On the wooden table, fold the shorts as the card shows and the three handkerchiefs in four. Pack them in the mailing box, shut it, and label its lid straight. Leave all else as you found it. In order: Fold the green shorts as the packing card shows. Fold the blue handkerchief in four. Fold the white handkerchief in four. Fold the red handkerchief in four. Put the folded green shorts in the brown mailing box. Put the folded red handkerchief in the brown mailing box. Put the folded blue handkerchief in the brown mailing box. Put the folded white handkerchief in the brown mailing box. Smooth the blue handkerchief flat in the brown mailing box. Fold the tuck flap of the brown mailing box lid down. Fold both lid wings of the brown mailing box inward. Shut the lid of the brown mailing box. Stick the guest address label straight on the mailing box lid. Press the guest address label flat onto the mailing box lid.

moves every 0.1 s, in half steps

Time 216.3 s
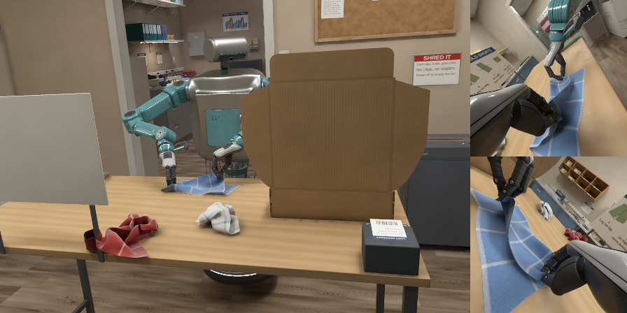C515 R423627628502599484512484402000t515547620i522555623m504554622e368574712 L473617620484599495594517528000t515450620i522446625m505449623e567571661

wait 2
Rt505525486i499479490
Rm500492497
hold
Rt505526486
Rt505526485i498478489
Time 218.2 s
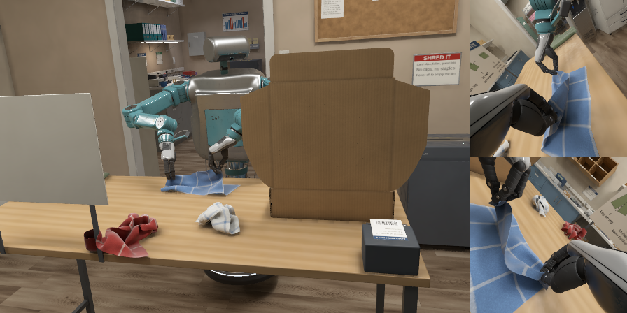C515 R423617625500600498502498400000t516547621i523555625m505554624e373566704 L472611615498600499597503523000t515450620i522447625m505450623e557565656

R502472498502506502500 L498484488
R502470500500508500500 L498486488500504500500
R502470500500508500500i496477488 L498484488
R502472500500508500500 L498484488500506500500
R502472500500508500500 L498486488500506500500
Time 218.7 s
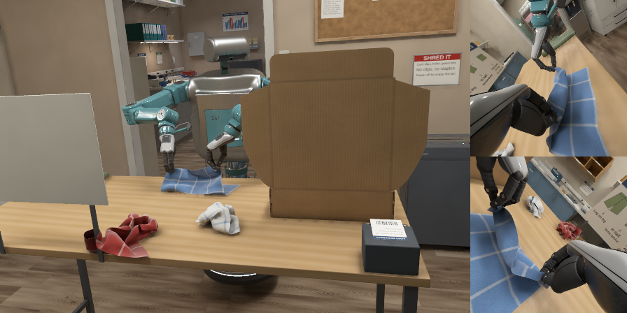C515 R424609625500600500495500400000t516547621i523555625m505554624e373562702 L472606611500600500598500518000t515450620i522447625m505450623e554562655

R502470500500506500500 L498486488500504500500
R500472500500506500500 L498486490500504500500
R500484500 L499492494
hold
R500500500
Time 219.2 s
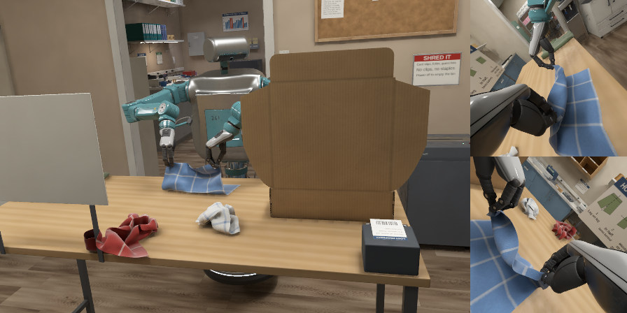C515 R424603625500600500491500400000t516547621i523555625m505554624e374560701 L471603609500600500599500515000t515450620i522447625m505450622e551561654

hold
hold
hold
R505508507488504504500 L511508502489498506500
R511516516479506509500 L520516509475494510500
R516522524475506510500e492518511 L524520512472494513500
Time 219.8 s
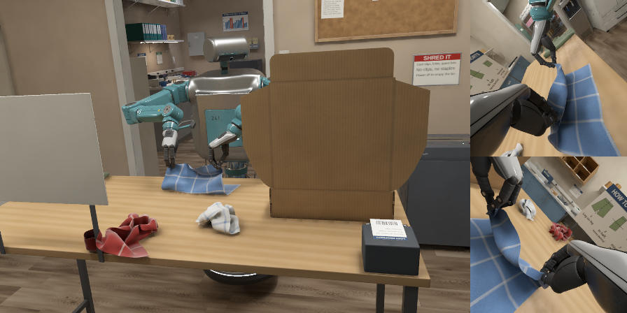C515 R425605627496599490489490401000t516547621i523555625m505554624e373562702 L474605610495599489598507518000t515450620i522447625m505450622e558563656

R516522524473506510500 L522520513472494515500
R514522522473506510500 L520522513472494515500
R513520520475506510500 L521522515474494512500
R513520520481504507500 L519520515479494509500e542512523
R513522520488502504500m500490495 L513520516487496508500
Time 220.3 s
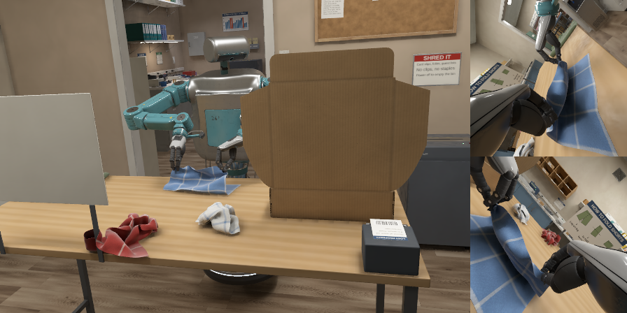C515 R428610631488595471486469406000t516547621i523555625m505554624e373569704 L478610612486594468596521520000t514449620i522447625m505451622e572569663

R511522518494502503500 L511522516493496505500
R509520519494502503500 L511520516493496505500
R509520519494502501500 L511520516493496505500
R511520520492504501500 L511520516493496505500
R511520518492504503500 L510522514493496505500
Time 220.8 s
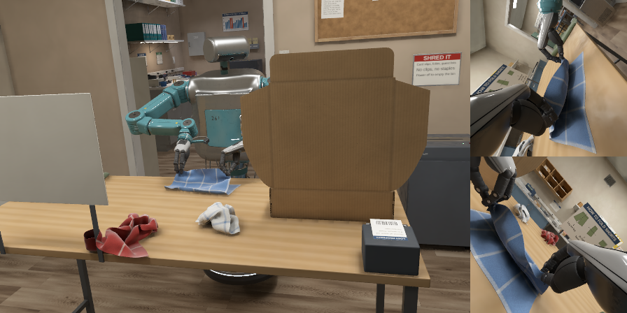C515 R431616637485592465484462409000t516547621i523555625m505553624e375574706 L481616617483590460594528522000t514449619i522448624m505451622e578573668

R511520518494502503500 L510522514493496505500
R509522515e505510503 L506524513494498503500
R504528512e503508504 L504526510
R501528508 L501528508
R501528508 L501526508
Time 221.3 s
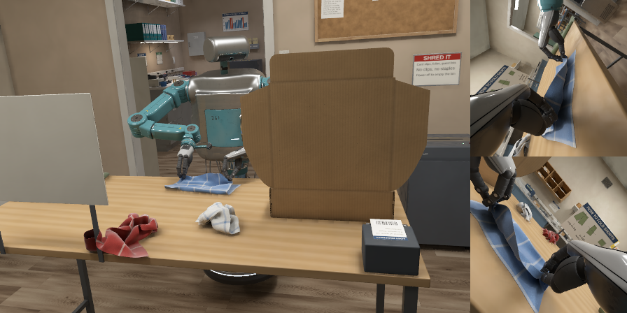C515 R433622640484592463484461409000t516547621i523555625m505553624e376578706 L482623620482588457593530522000t514449619i522448624m505451622e580578672

R501516504 L501516504
L500506502
hold
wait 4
R500500502 L502498502t505478487
R501498504t503523488i497480491m500492496 L507498503t504482490i497518491m500504498
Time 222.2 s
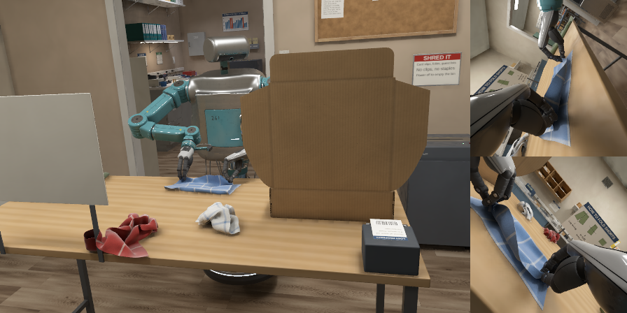C515 R433624640484592463484461409000t516547621i523555625m505553624e376579707 L482624620482588457593530522000t514449619i522448624m505451622e580579673

R501494508t501505497i498493497m500501499 L511494504t502500499i499505497m499495501
R502490510t500493502i499500500m500503501 L515492506t501512504i499498500m499493503
R500488510t500483503i499508500m500510501 L513490506t500522505i499490501m499487503
R499488506t500487503i499504500m500505501 L511490504t501519506i499496501m500490504
R499488506t500486502i499509501m500508501 L509488505t501520504i499492501m500488502
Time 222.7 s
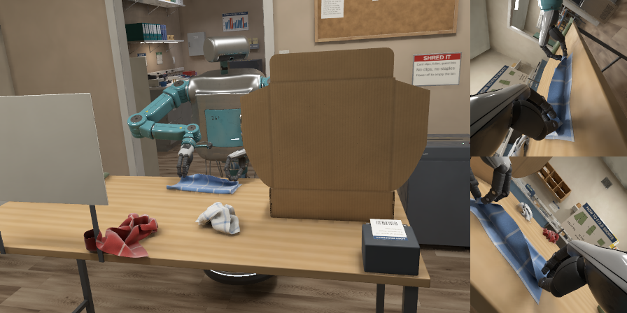C515 R433621643484592463484461409011t515534624i521560625m504561625e376578707 L486622622482588457593530522009t515465624i522441625m504441625e583577674

R499486506t500496500i500502500m500502500 L509486505502498500500t500505501i499497500m500497501
R497482505506496497500t500494500i500507500m500507500 L507480503508492501500t500506500i499492500m500494500
R494476501513494496500t500500499i500501500m500501500 L504474501516486499500t500498499i500499500m500501499
R492474499519494495500t500494500i500506500m500506500 L504472497522484498500t500504499i500494500m500495499
R494472501519492495500t500498500i500502500m500502500e483464497 L504472497522484498500t500500499i500499500m500499500
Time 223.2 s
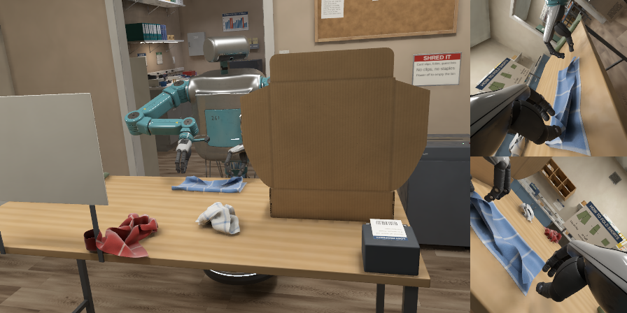C515 R432617644486594469486467407022t515528624i521566625m504566625e373574708 L487617622485591463591528531021t515472625i521435626m504435625e584575673

R494472501517492495500t500494500i500505500m500505500 L504472499522482498500t500506500i500493500m500494500
R492472499517492495500t500498500i500502500m500502500 L504470497522482496500t500502500i500498500m500498500
R480470491517486495500t500496500i500504500m500503500 L509468490520480497500t500505500i500495500m500495500
R469468483515480495500i500502500m500502500 L514468484518478497500t500502500i500498500m500498500
R464466478513478496500t500497500i500503500m500503500 L517466479517476495500t500504500i500497500m500497500
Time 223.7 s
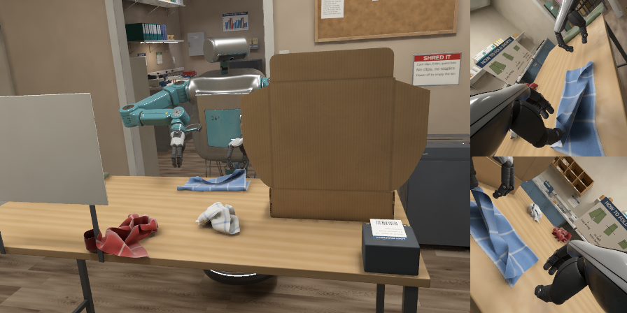C515 R428609643493599485497484401034t515522624i521571625m504571625e367565710 L490609621492598480583517552033t515477624i521429626m504429625e581571669

R464466478513476496500 L516466477517476495500m500498500
R464466478513476496500 L515466479517478495500i500498500m500498500
R464466478513478496500t500498500i500502500m500502500 L515466479517478495500t500502500i500498500m500498500
R464466478513478496500i500501500 L517466479517476495500e487474484
R466468479514478498500m500501500 L517470481515478495500
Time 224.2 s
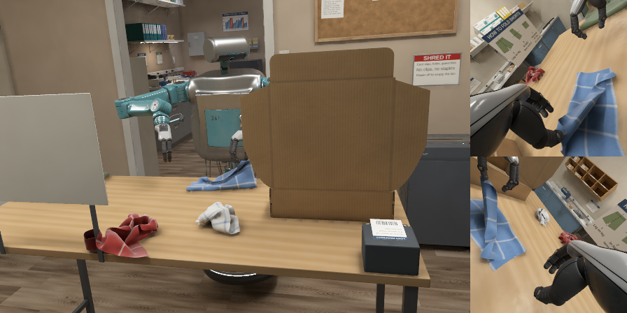C515 R419600637499600496518497402039t515520624i521574625m504574625e362556713 L495600616499600496570504571039t515480624i521426626m504426625e578565665

R477478485508486499500 L510480488510486498500
hold
hold
R500500502500500500500
hold
hold
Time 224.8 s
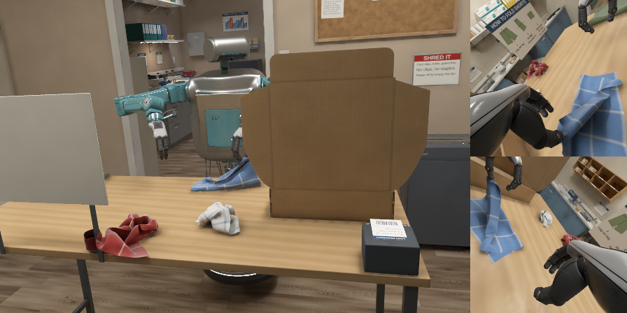C515 R416597635500600500524500403040t515519624i521574625m504574625e361554714 L496597615500600500566500575039t515480624i521426626m504426625e577564664

hold
R496496503493498497500 L489476498498500500500
R491492508487496496500 L482452499496500503500
R488490512483494495500 L476440500495500505500
R488488512483494495500 L476440500
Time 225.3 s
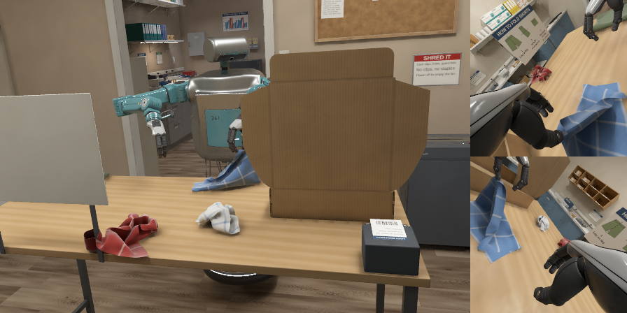C515 R414595637503600491527490404040t515519624i521574625m504574625e358555718 L492587614497600497566504575039t515480624i521426626m504426625e574561662

R489488510483494495500 L478442500496500503500
R489488510483494495500 L476442500494500503500
R490490512483494495500 L476440500495500505500
R488490512483494495500e482500539 L476440500497500505500
R488490512483494495500e484494537 L480440499495500505500
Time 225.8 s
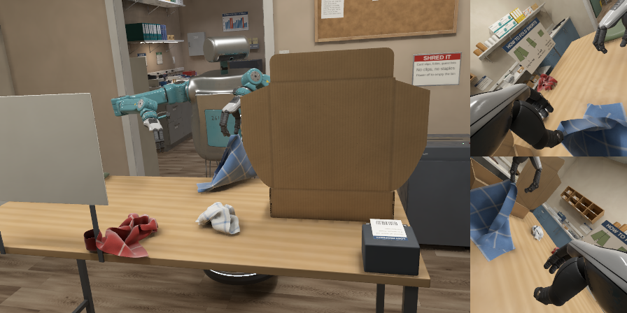C515 R411592639509596475531474409040t515519624i521574625m504574625e353556728 L486572614494600493565509575039t515480624i521426626m504426625e568555658

R490490516485494494500e484500539 L482438499493500505500
R490490516485494494500e486502539 L484436499493500505500
R488490516483494493500e488502540 L482436499495500505500
R488490516483494493500e489502542 L482436499495500505500
R490490516485494494500 L482436499493500505500
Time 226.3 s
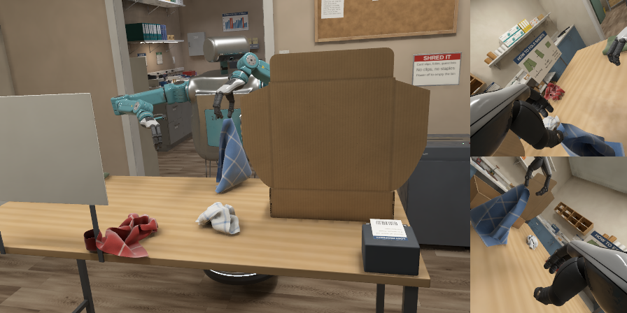C515 R409589643516591461534458416040t515519624i521574625m504574625e350556739 L481555613489599487565516574039t515480624i521426626m504426625e563548656

R490490516485494494500 L483436497493500505500
R490490516483494493500t500498500i500502500m500502500 L484436499495500507500
R492492513480494491500 L488436498493500507500e488466498
R498494511480492489500t500497500i500503500m500502500 L489436496491500508500
R500494510480492489500m500502500 L493438495489500508500
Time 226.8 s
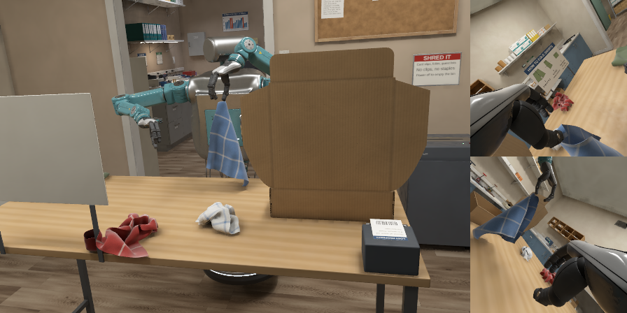C515 R408586646525582448535442426044t514517624i521577625m504576625e348557748 L477537612483597481564525573039t515480624i521426626m504426625e558540654

R500494510478492489500t501498500i500502500m500502500 L493438495489500508500
R500496510478492489500t501497500i500502500m500503500 L491438495489500510500
R500496510480492491500i500502500m500502500 L491442495491500510500
R499498506489496494500 L495464497
hold
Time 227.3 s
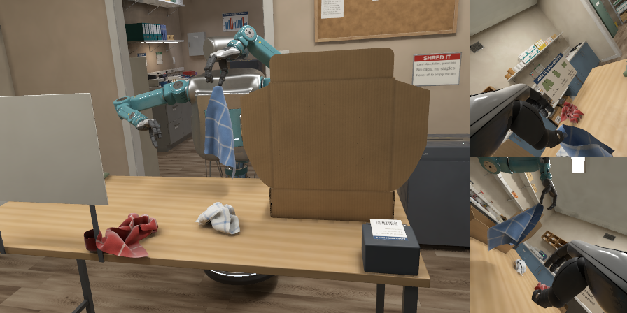C515 R408585648534571438534429438050t515514624i521579625m504579625e348562754 L475524611477594475562534571039t515480624i521426626m504426625e555534654

hold
hold
hold
hold
hold
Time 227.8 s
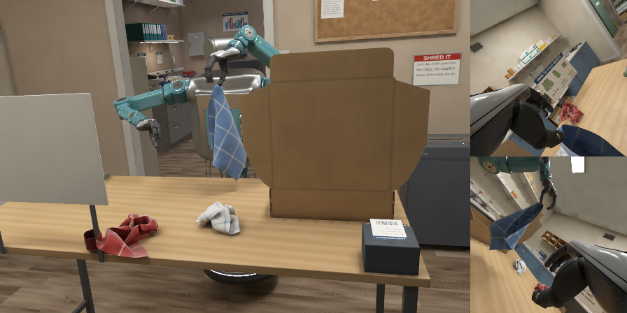C515 R408585648534571438534429438050t515514624i521579625m504579625e348562755 L475525611477594474562534571039t515480624i521426626m504426625e555534654

hold
hold
hold
hold
hold
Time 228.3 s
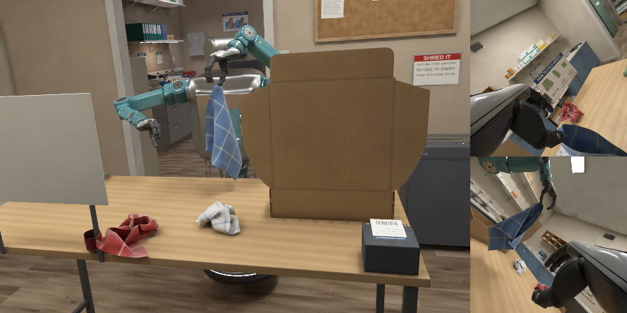C515 R408585648534571438534429438050t515514624i521579625m504579625e348562754 L475525611477594474562534571039t515480624i521426626m504426625e555534654

hold
hold
hold
hold
hold
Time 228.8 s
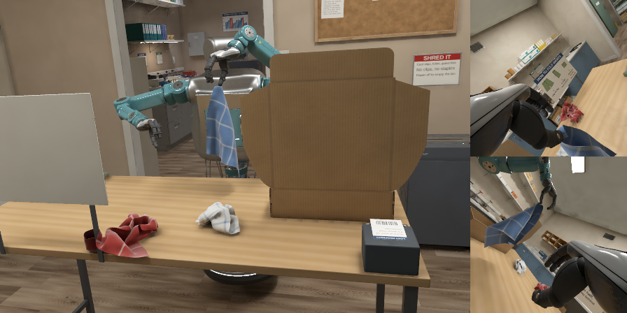C515 R408585648534571438534429438050t515514624i521579625m504579625e348562754 L475525611477594474562534571039t515480624i521426626m504426625e555534654

hold
hold
hold
hold
hold
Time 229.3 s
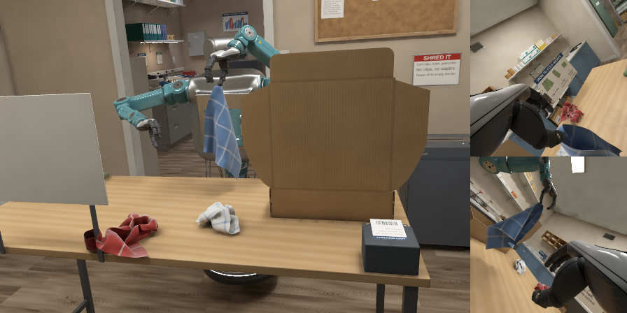C515 R408585648534571438534429438050t515514624i521579625m504579625e348562754 L475525611477594474562534571039t515480624i521426626m504426625e555534654

hold
hold
hold
hold
hold
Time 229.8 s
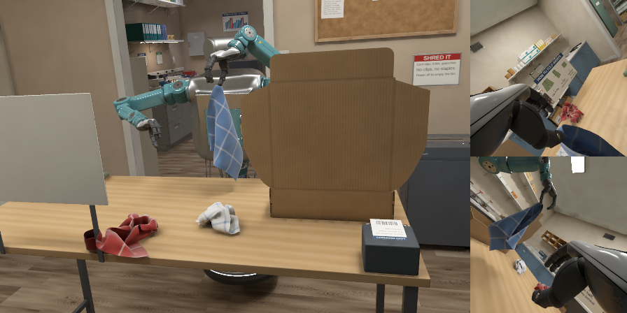C515 R408585648534571438534429438050t515514624i521579625m504579625e348562754 L475525611477594474562534571039t515480624i521426626m504426625e555534654

hold
hold
hold
hold
hold
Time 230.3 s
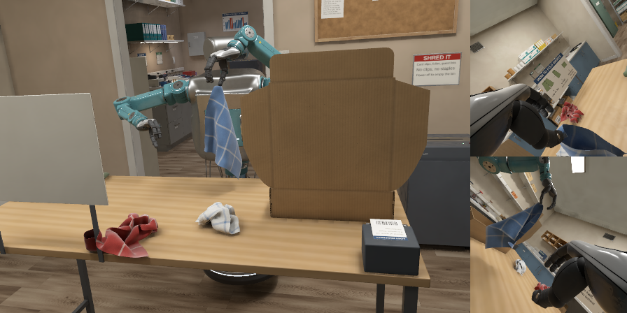C515 R408585648534571438534429438050t515514624i521579625m504579625e348562754 L475525611477594474562534571039t515480624i521426626m504426625e555534654

hold
hold
hold
hold
hold
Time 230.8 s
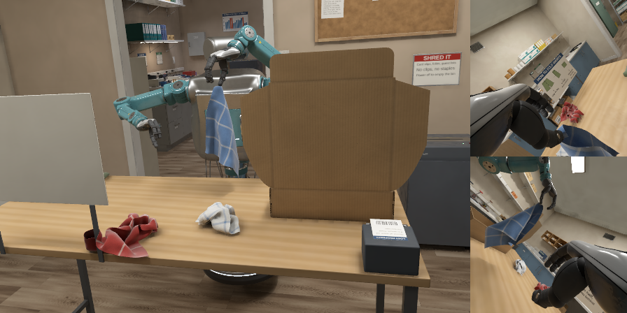C515 R408585648534571438534429438050t515514624i521579625m504579625e348562754 L475525611477594474562534571039t515480624i521426626m504426625e555534654

hold
hold
hold
hold
hold
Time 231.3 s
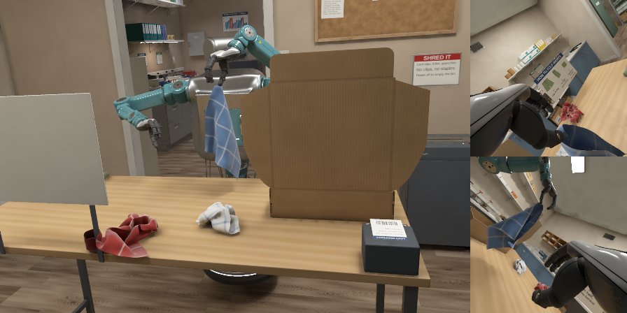C515 R408585648534571438534429438050t515514624i521579625m504579625e348562754 L475525611477594474562534571039t515480624i521426626m504426625e555534654

hold
hold
hold
hold
hold
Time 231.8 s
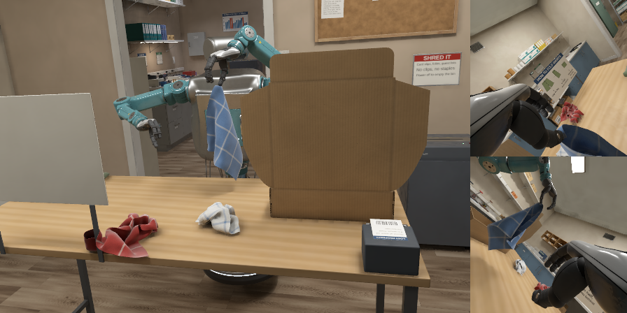C515 R408585648534571438534429438050t515514624i521579625m504579625e348562754 L475525611477594474562534571039t515480624i521426626m504426625e555534654

hold
hold
hold
hold
hold
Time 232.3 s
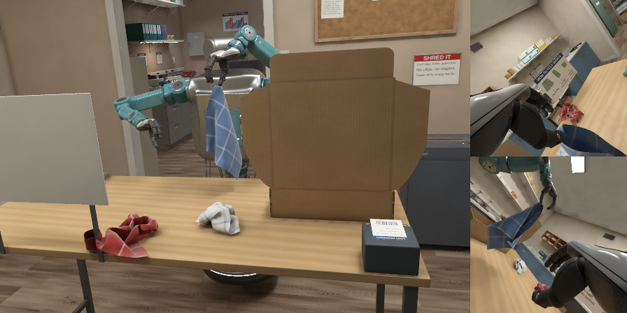C515 R408585648534571438534429438050t515514624i521579625m504579625e348562754 L475525611477594474562534571039t515480624i521426626m504426625e555534654

hold
hold
hold
hold
hold
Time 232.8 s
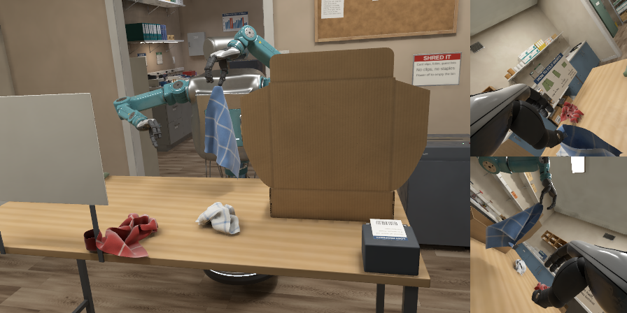C515 R408585648534571438534429438050t515514624i521579625m504579625e348562754 L475525611477594474562534571039t515480624i521426626m504426625e555534654

hold
hold
hold
hold
hold
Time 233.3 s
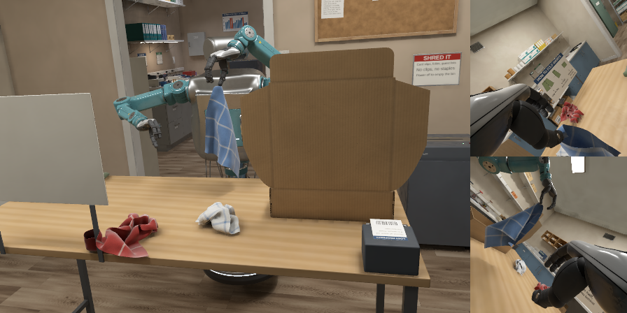C515 R408585648534571438534429438050t515514624i521579625m504579625e348562754 L475525611477594474562534571039t515480624i521426626m504426625e555534654

hold
hold
hold
hold
hold
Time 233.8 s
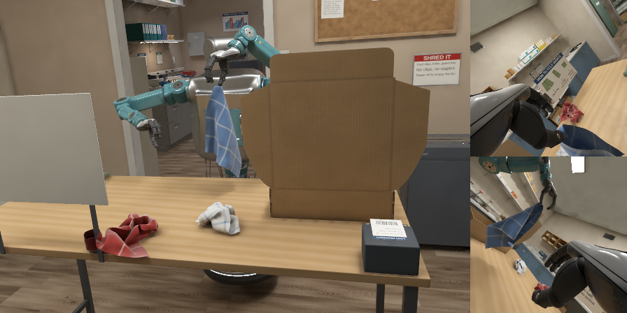C515 R408585648534571438534429438050t515514624i521579625m504579625e348562754 L475525611477594474562534571039t515480624i521426626m504426625e555534654

hold
hold
hold
hold
hold
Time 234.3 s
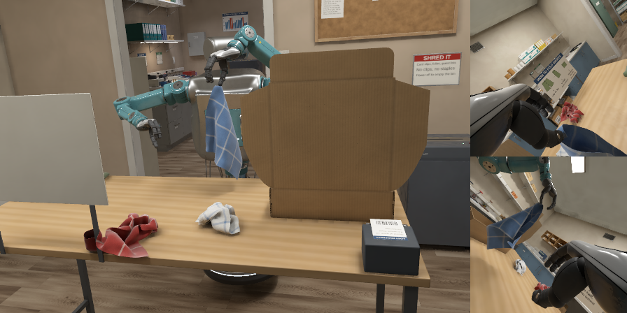C515 R408585648534571438534429438050t515514624i521579625m504579625e348562754 L475525611477594474562534571039t515480624i521426626m504426625e555534654

hold
hold
hold
hold
hold
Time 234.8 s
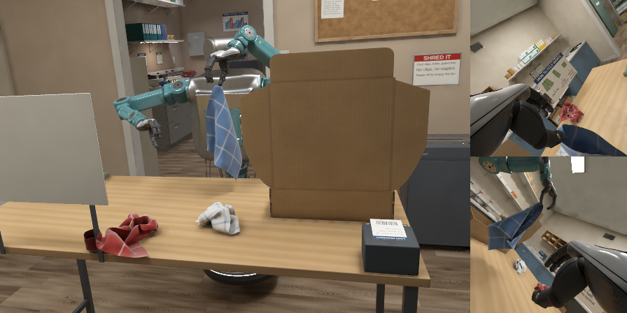C515 R408585648534571438534429438050t515514624i521579625m504579625e348562754 L475525611477594474562534571039t515480624i521426626m504426625e555534654

hold
hold
hold
hold
hold
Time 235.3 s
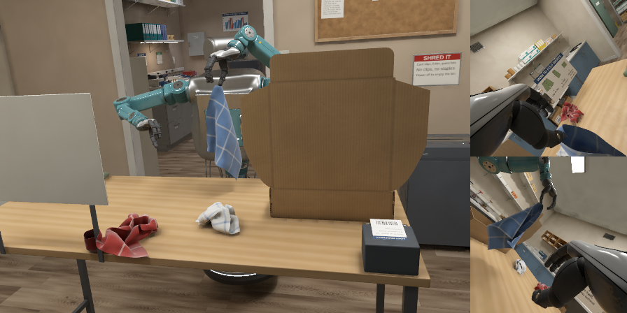C515 R408585648534571438534429438050t515514624i521579625m504579625e348562754 L475525611477594474562534571039t515480624i521426626m504426625e555534654

hold
hold
hold
hold
hold
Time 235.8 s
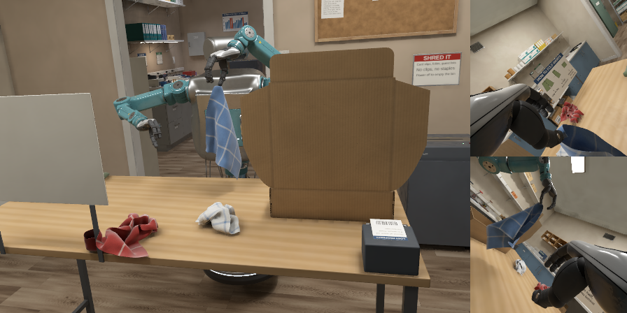C515 R408585648534571438534429438050t515514624i521579625m504579625e348562754 L475525611477594474562534571039t515480624i521426626m504426625e555534654

hold
hold
hold
hold
hold
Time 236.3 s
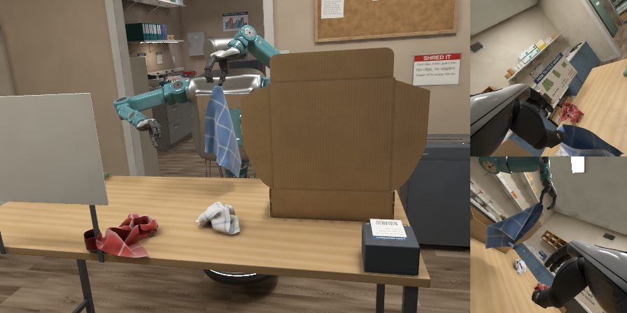C515 R408585648534571438534429438050t515514624i521579625m504579625e348562754 L475525611477594474562534571039t515480624i521426626m504426625e555534654

hold
hold
hold
hold
hold
hold
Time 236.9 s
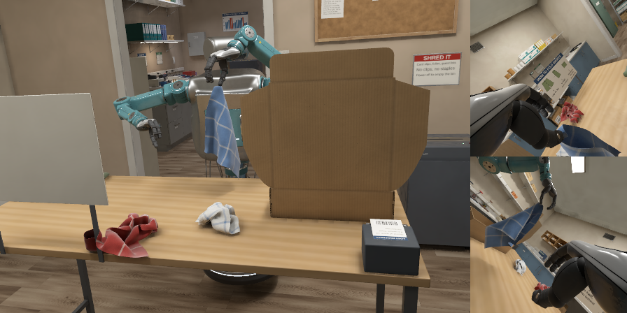C515 R408585648534571438534429438050t515514624i521579625m504579625e348562754 L475525611477594474562534571039t515480624i521426626m504426625e555534654

R509500494504502489500t500501500
R516500489511506478500i500499500m500499500
R520502487512506472500
R520500489512506472500t500501500
R520500489512508474500
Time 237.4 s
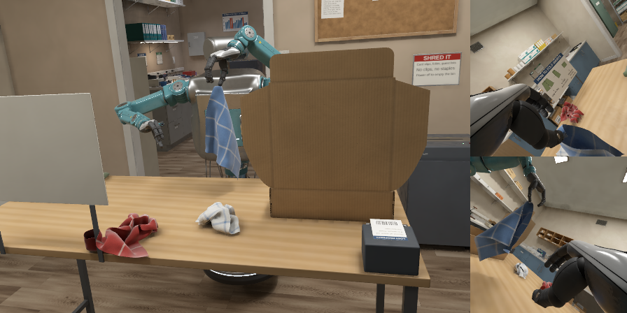C515 R413585645546568443516430430048t515515624i521578625m504579625e350568752 L475525611477594474562534571039t515480624i521426626m504426625e555534654

R522500488512508474500
R522502488512508472500m500499500
R520502487512508472500
R520502487512506472500t500501500i500499500
R520502489512506472500t499500500
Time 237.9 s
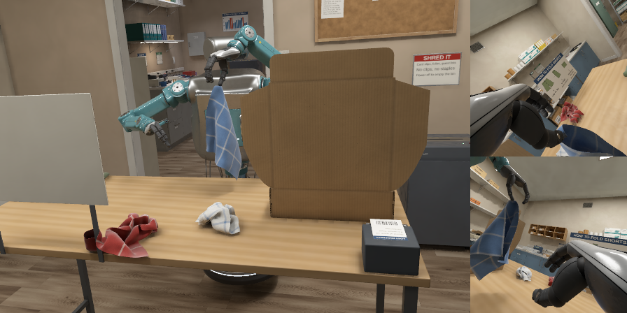C515 R419585642559561447494438422047t515516624i521578625m504578625e354579748 L475525611477594474562534571039t515480624i521426626m504426625e555534654

R520502489512508474500t500504500i500497500m500498500
R520502489512508474500t500501500i500499500m500499500
R522500488512506472500t500504500i500497500m500498500
R522502488512506472500t499500500i500499500
R520502489512508474500t500499500i501500500m500500499
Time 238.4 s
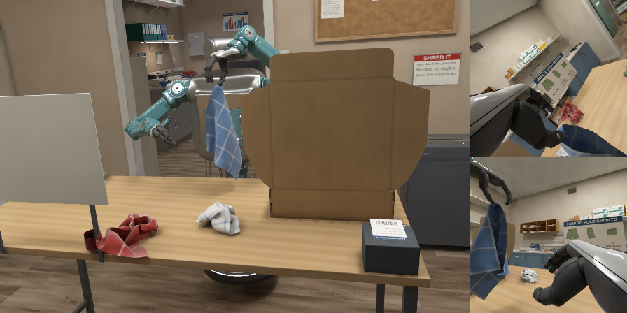C515 R425585639570550449475451417042t515518624i521575625m504576625e361590745 L475525611477594474562534571039t515480624i521426626m504426625e555534654

R520504489512508474500t500499500i500501500m499500500
R522502488512508472500m500501500
R522502488512508472500i500499500
R523502490512506474500t500501500i500499500m500499500
R521502491512506474500m500499500
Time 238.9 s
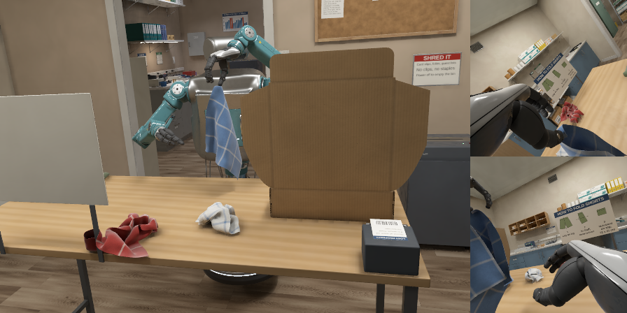C515 R431585636577538449459469414043t515518624i521575625m504576625e371600742 L475525611477594474562534571039t515480624i521426626m504426625e555534654

R520502489514508471500t500505500i500497500m500498500e537530490
R522502488514508471500t501500500i500499500m501500500
R523502490512508474500t500501500m500499500
R523504490512508474500t500499500
R522502488512506472500
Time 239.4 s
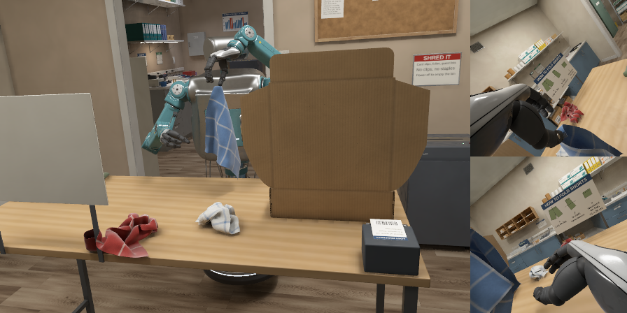C515 R437585633582523447448491415040t515519624i521574625m504574625e382608739 L475525611478594474562534571039t515480624i521426626m504426625e555534655

R524504488510506474500
R532508483508504485500
R539514475
R542514473
R542518473
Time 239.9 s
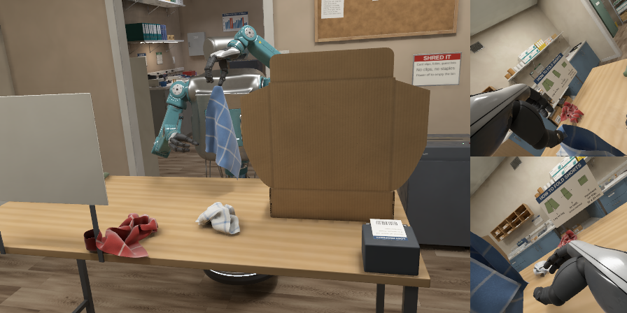C515 R446588628583518447446500416040t515519624i521574625m504574625e394613734 L475525611478594474562534571039t515480624i521426626m504426625e555534655

R542516473
R539514475
R524510484
R509504494
hold
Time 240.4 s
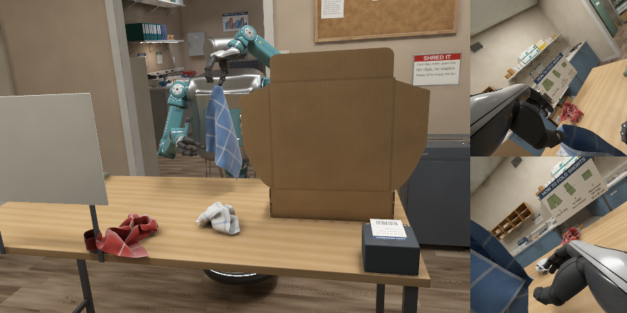C515 R453591623583518447446500416040t515519624i521574625m504574625e402614730 L475525611477594474562534571039t515480624i521426626m504426625e555534655

hold
hold
hold
hold
hold
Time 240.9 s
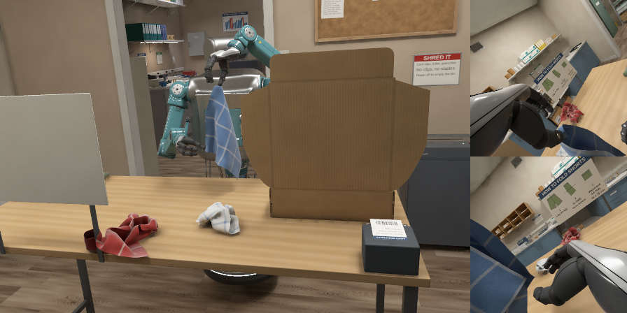C515 R453590623583518446446500416040t515519624i521574625m504574625e402615730 L475525611477594474562534571039t515480624i521426626m504426625e555534655

hold
hold
hold
hold
hold
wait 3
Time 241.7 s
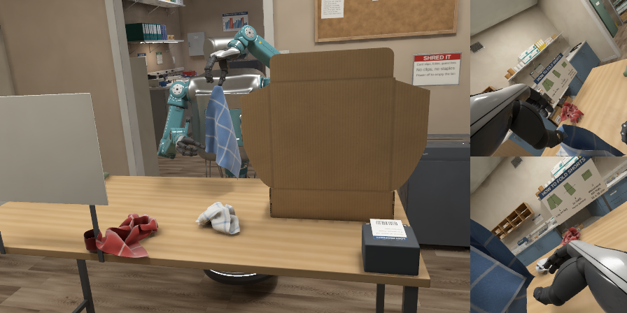C515 R453590623583518446446500416040t515519624i521574625m504574625e402615730 L475525611477594474562534571039t515480624i521426626m504426625e555534655

hold
hold
hold
hold
hold
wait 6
